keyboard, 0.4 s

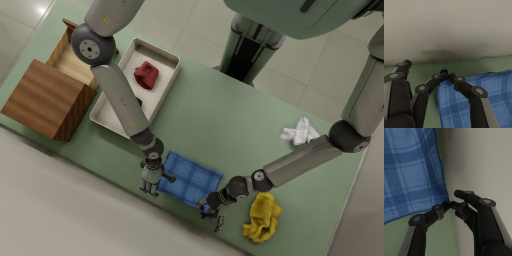R -155 907 -122, -9 74 -66, -42 -63 -65, 0, tips 0 -6 142, 23 21 147, 0 11 144, -23 21 147. L 47 902 -223, -48 70 -53, -78 -6 62, 0, tips 0 10 145, 23 -78 145, 0 -6 148, -23 -87 142. Base. Camera 1783, 0 99 14, 100 0 0

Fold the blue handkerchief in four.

R> d9 r22 w19 L> d9 r22 w18
